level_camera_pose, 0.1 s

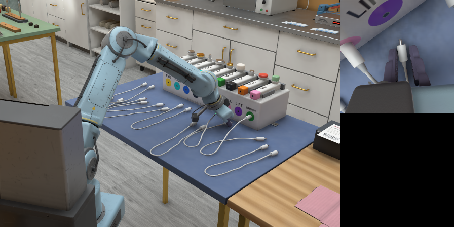R 224 691 1361, 49 85 21, 38 1 -93, 19. Camera 706, 1 44 90, 100 -2 0
R556673590549585521538501407019

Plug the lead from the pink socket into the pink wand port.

R556673590549585521538501407000
